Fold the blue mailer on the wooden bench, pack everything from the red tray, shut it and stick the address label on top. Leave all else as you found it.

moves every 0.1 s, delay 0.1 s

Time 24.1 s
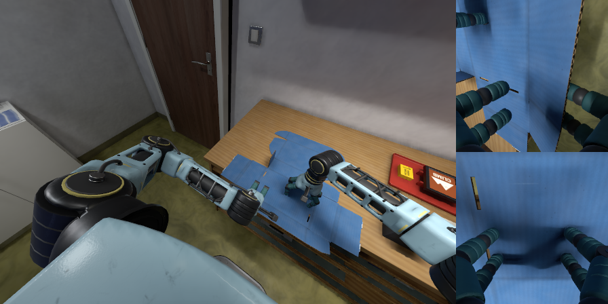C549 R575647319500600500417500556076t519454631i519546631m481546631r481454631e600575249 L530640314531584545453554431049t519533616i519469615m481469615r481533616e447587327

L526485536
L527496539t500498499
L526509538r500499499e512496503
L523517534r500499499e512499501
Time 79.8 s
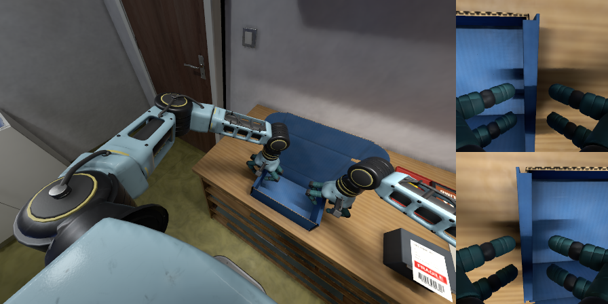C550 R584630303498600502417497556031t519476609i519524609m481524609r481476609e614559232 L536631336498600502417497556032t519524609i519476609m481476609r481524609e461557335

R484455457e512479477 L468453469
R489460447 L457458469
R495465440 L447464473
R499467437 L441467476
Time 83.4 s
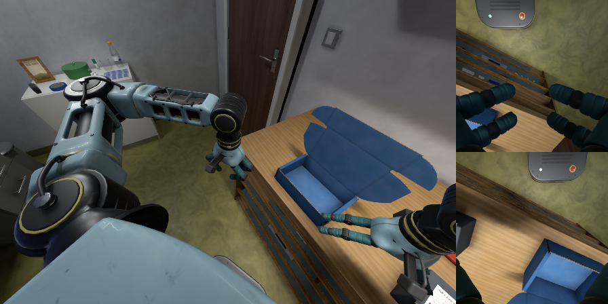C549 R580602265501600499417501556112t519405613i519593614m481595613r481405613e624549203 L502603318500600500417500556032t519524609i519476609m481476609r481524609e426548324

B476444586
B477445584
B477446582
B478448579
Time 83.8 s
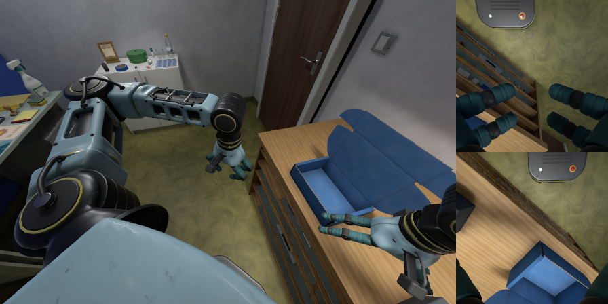C549 R580603265501600499417501556112t519405613i519593614m481595613r481405613e624550203 L502603318500600500417500556032t519524609i519476609m481476609r481524609e425548325

B478451575
B479454571
B481457566
B483461559
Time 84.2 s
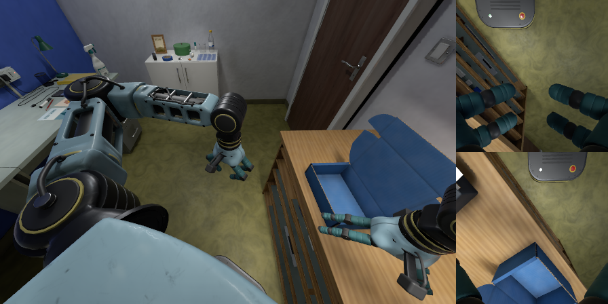C549 R580603265501600499417501556112t519405613i519593614m481595613r481405613e624550203 L502603318500600500417500556032t519524609i519476609m481476609r481524609e426548326

B484466552
B486471545
B489476537
B491482529
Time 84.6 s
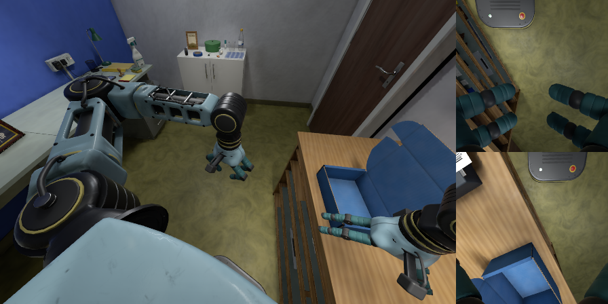C549 R580603265501600499417501556112t519405613i519593614m481595613r481405613e622550202 L502603318500600501417499556032t519524609i519476609m481476609r481524609e426548328

B494487520
B496493511
hold
hold
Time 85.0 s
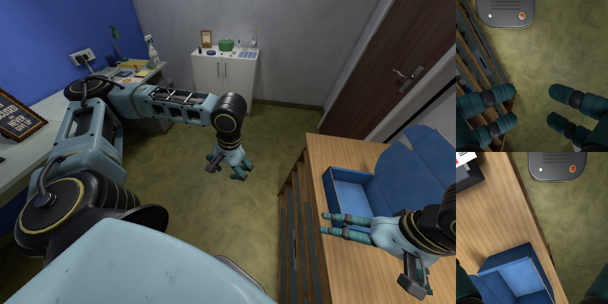C549 R580603265500600499417501556112t519405613i519593614m481595613r481405613e621550202 L502603318500600501417499556032t519524609i519476609m481476609r481524609e426548330

hold
hold
hold
R510505481500508511500t500506504i500495504m500495504r500505504
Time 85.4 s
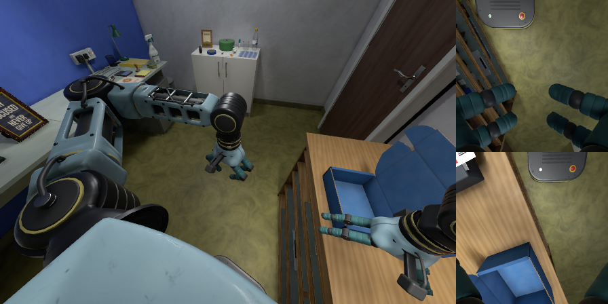C550 R580603265501600499417501556112t519405613i519593614m481595613r481405613e622549201 L502603318500600500417500556032t519524609i519476609m481476609r481524609e427548329

R520510465501516523500t500514509i500487509m500486509r500514509
R529514451501522532500i500487509m500487508
R531514447501524534500t500513508i500488507m500488507r500513508
R531515447501524534500t500512508i500490506m500489507r500512508
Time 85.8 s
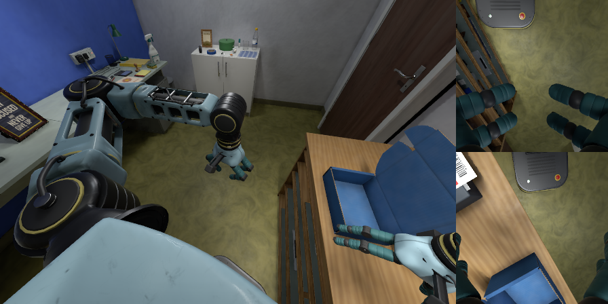C549 R586606253474597502432480570112t519418621i519582622m481583621r481417620e616553173 L502603318500600500417500556032t519524609i519476609m481476609r481524609e426548329

R530515450500524533500t500512508i500492505m500488508r500512508
R530514450500524532500t500505504i500494504m500490507r500505504
R532509450500522528500t500504502i500494503m500495503r500506503e472498464
R537493450499519514500t500503501i500498501r500502501
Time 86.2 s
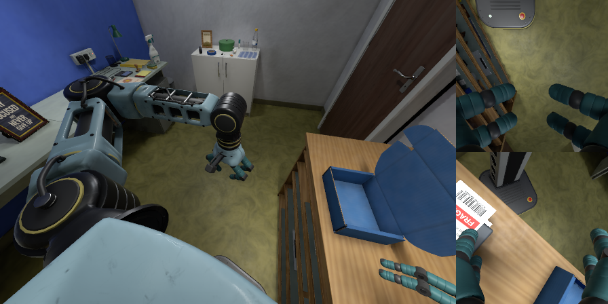C549 R597611236440579516468458585112t519429629i519573627m481571629r481428628e604551155 L502603318500600500417500556032t519524609i519476609m481476609r481524609e427548330

R543475451498515498500t500502501i500496503m500498501r500504502
R546463452495513488500i500497502
R547459453494511484500
R548458453494511484500
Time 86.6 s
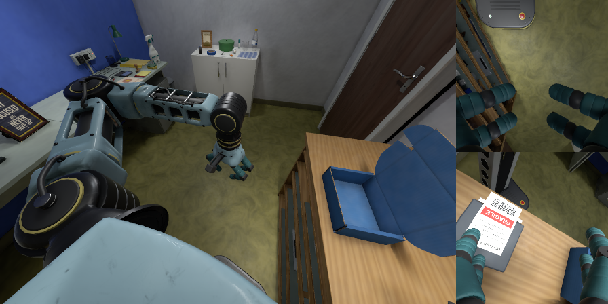C549 R612603219444579526485459590112t519431630i519570629m481569630r481431630e593549146 L502603318500600500417500556032t519524609i519476609m481476609r481524609e427548330

R549458454494511483500e485500490
R549458454494511483500
R549458453494512483500
R548458453494512483500e494483498
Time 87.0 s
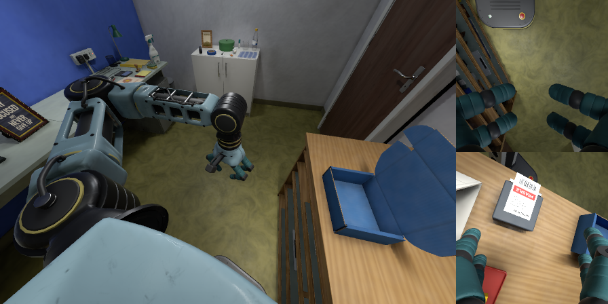C549 R628591205462588528490466594112t519432630i519569630m481569630r481432630e589549143 L502603318500600500417500556032t519524609i519476609m481476609r481524609e427548330

R546461453494512484500e495474500
R536479455494510487500
R525501457493509491500
R515520458493508494500
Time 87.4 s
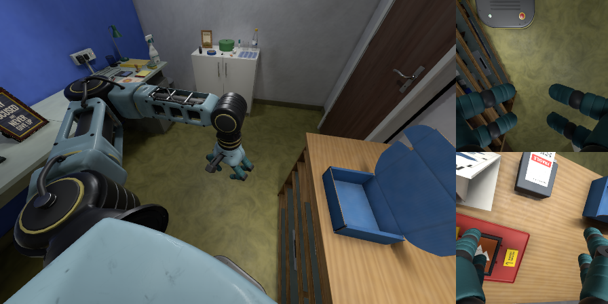C549 R645578187483595526499473596112t519432630i519569630m481569630r481432630e586542142 L502603318500600500417499556032t519524609i519476609m481476609r481524609e427548330

R510530458493508496500
R508533458493508497500
R507534458493508497500
R507534459493507497500
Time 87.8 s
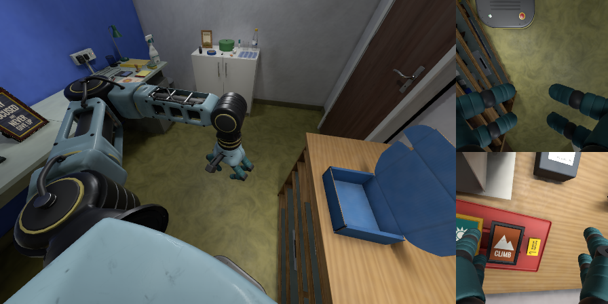C549 R649587174489597521507479598112t519432630i519569630m481569630r481432630e582542140 L502603318500600500417499556032t519524609i519476609m481476609r481524609e427548330

R507534459493507497500
R507534459493508497500
R508534458493508497500
R508533458493508497500
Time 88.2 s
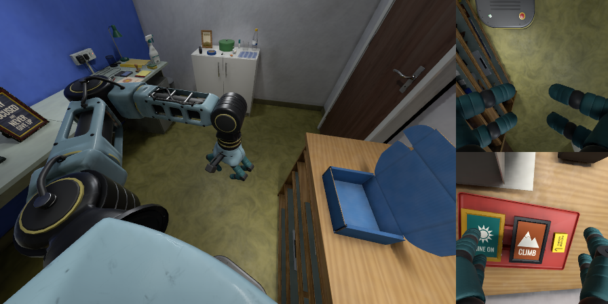C549 R652599159493599515515486598112t519432630i519569630m481569630r481432630e580543139 L502603318500600500417500556032t519524609i519476609m481476609r481524609e427548330

R508533459493507497500
R508534459492507497500
R508534459492507497500
R508534459493508497500
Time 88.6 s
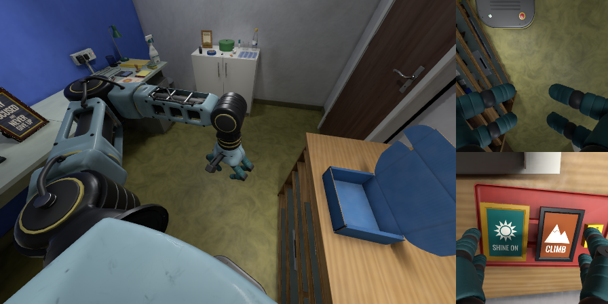C549 R655612144496600508524493597112t519432630i519569630m481569630r481432630e581545139 L502603318500600500417500556032t519524609i519476609m481476609r481524609e427548330

R507532462493507497500
R505522473495505498500
hold
hold
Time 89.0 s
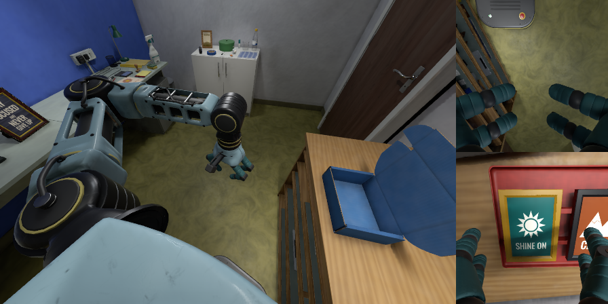C549 R657623130499600502532499595112t519432630i519569630m481569630r481432630e584549141 L502603318500600500417500556032t519524609i519476609m481476609r481524609e427548330

hold
hold
hold
hold
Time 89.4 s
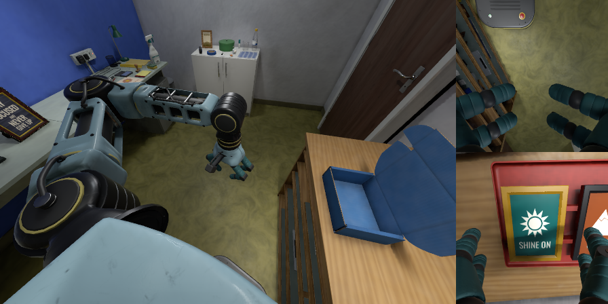C549 R658623130500600500532500595112t519432630i519569630m481569630r481432630e585549141 L502603318500600500417499556032t519524609i519476609m481476609r481524609e427548330

R500499501
R500499501
hold
R499500501
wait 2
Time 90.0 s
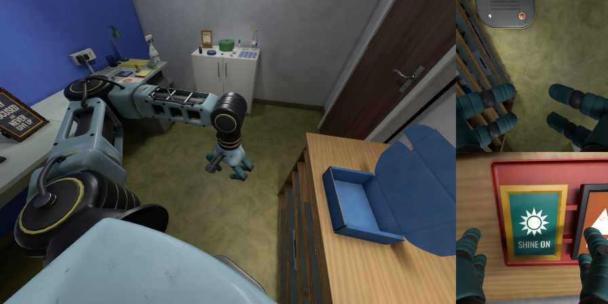C549 R658624130500600500532500595112t519432630i519569630m481569630r481432630e585549141 L502603318500600500417499556032t519524609i519476609m481476609r481524609e427548330

hold
R499515501
R500531502500499499500
R500539503
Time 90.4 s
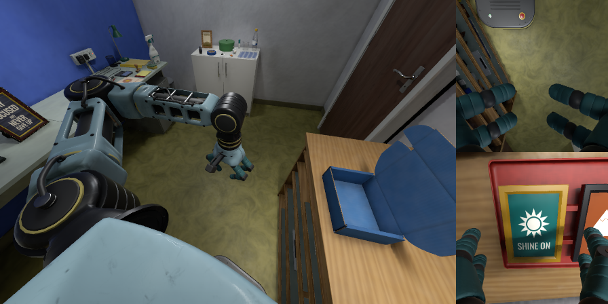C549 R658628130500600501532500595112t519432630i519569630m481569630r481432630e587551142 L502603318500600500417500556032t519524609i519476609m481476609r481524609e427548330

R500535501
R500528501
R499522500
R499513501
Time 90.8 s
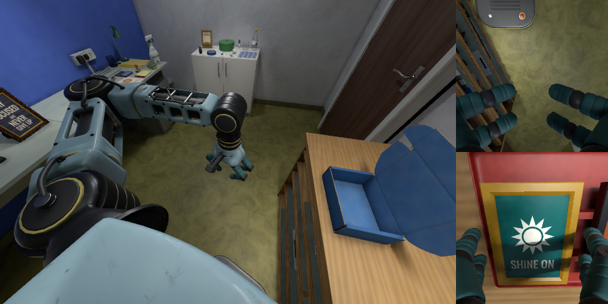C549 R659640131500600501531499595112t519432630i519569630m481569630r481432630e589555143 L502603318500600500417499556032t519524609i519476609m481476609r481524609e427548330

Rt500507501i500494501m500494501r500505501
R499501500
Rt500504501i500493501m500496501r500507501
Ri500494500m500494500r500506500
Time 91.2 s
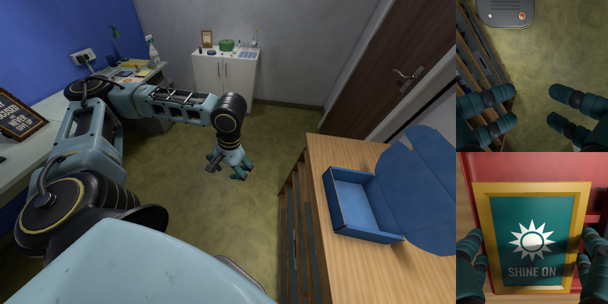C549 R659641131500600500531500595111t519437631i519564631m481564631r481436631e590555144 L502603318500600500417499556032t519524609i519476609m481476609r481524609e427548330

Rt500505501i500493502m500493502r500507502
Rt500514503i500482505m500482505r500517505
Rt500521503i500471505m500471505r500529505
Rt500521503i500469504m500469504r500531504
Ri500469504
Rt500519503m500469504
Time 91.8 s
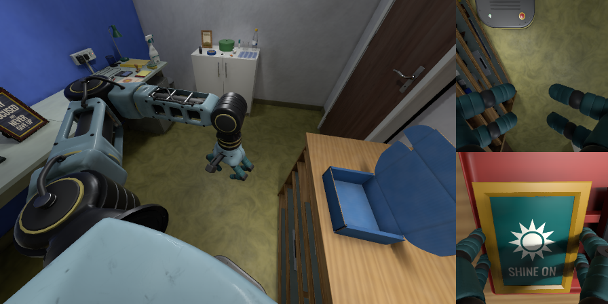C549 R659641131501600500531499595105t519440631i519562631m481562632r481440632e590555144 L502603318500600500417499556032t519524609i519476609m481476609r481524609e427548330

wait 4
R499490500
R499479501
R499467506500499500500
R498463515501498501500
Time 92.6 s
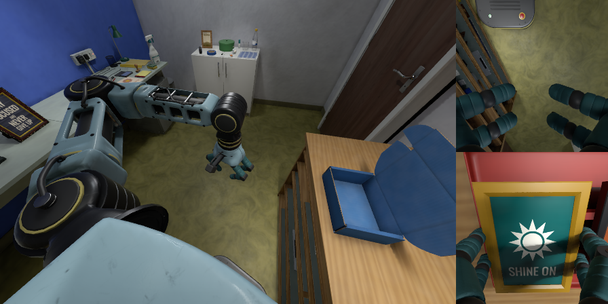C549 R659636131500600500531500595105t519440631i519562631m481562632r481440632e587553143 L502603318500600501417499556032t519524609i519476609m481476609r481524609e426548330

R498474537502494502500
R499488559504491503500
R500500574505489504500
R501503579506489505500
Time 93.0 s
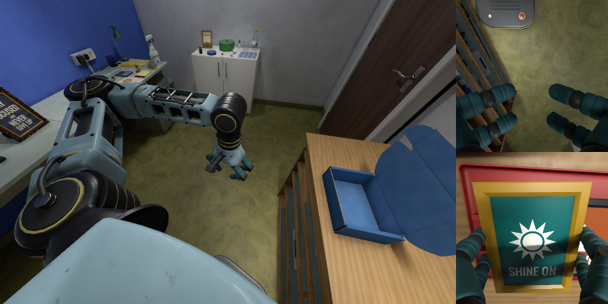C549 R659630148498600503522497597105t519440631i519562631m481562632r481440632e588550143 L502603318500600501417499556032t519524609i519476609m481476609r481524609e427548330

R500504580506489505500e519506512
R499503581506488505500
R499503581506488504500
R499503580506488504500
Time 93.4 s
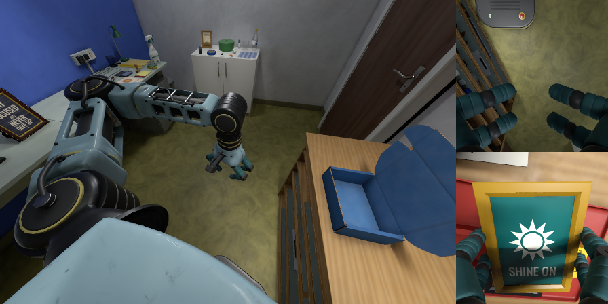C549 R659632176491599509509492599105t519440631i519562631m481562632r481440632e596552148 L502603318500600501417499556032t519524609i519476609m481476609r481524609e427548330

R499503579506488505500
R500503579507488505500
R500503579506489504500
R499502579506489504500
